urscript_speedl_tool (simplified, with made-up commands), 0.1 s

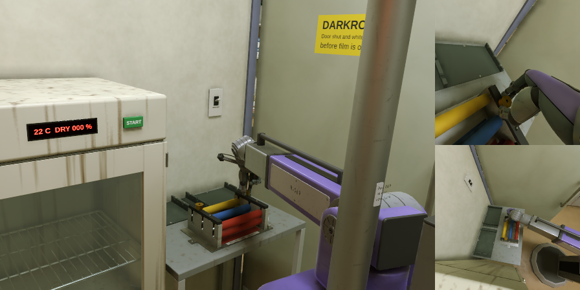R 132 541 1330, 0 100 0, 38 0 92, 19, tips 14 30 122, 24 63 123, 6 65 123, -8 30 74, -17 31 65. Base. Camera 652, 1 26 96, 100 -5 0

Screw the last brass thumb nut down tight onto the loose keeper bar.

speedl(in_tool([0.004, -0.001, 0.001, 0.00, 0.01, 0.77]), a=5)
rq_move(245)
set_thumb([0.000, 0.000, 0.000])
set_index([0.000, 0.000, 0.000])
set_middle([0.000, 0.000, 0.000])
set_ring([0.001, -0.005, -0.018])
set_little([0.002, -0.003, -0.013])
set_base([0.000, 0.000, 0.00])
